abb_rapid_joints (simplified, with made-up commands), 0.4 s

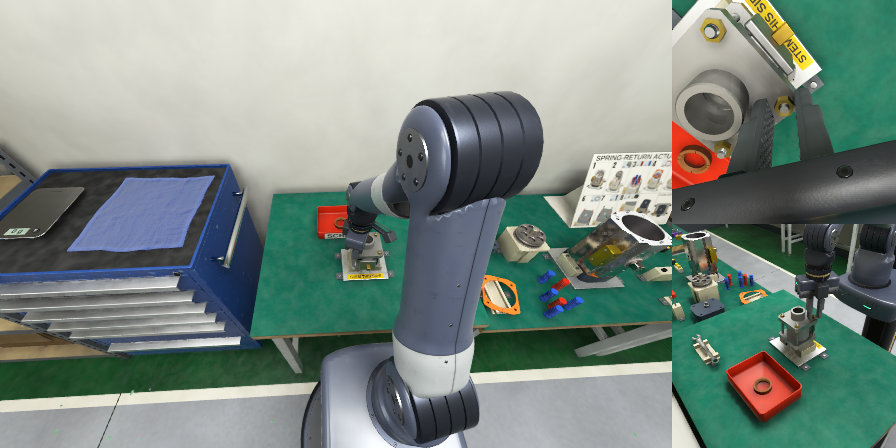R joints -10 29 106 0 45 123, 424 64 140, 0 0 -100, -92 39 0, 20. Torso joints 532. Base. Head -3 50. Camera 18 150 753, 64 -3 -77, -5 -100 0
MoveAbsJ [-10.0,28.7,105.7,0.0,45.3,123.2], v10, fine, tool0;
g_MoveTo 19.5;
Set_torso [531.6];
Set_base [0.0,0.0,0.0];
Set_head [-3.0,50.0];

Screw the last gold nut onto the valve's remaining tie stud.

MoveAbsJ [-9.9,28.8,105.7,0.2,45.3,71.6], v10, fine, tool0;
Set_base [-0.2,0.2,0.0];
Set_head [-2.9,49.9];
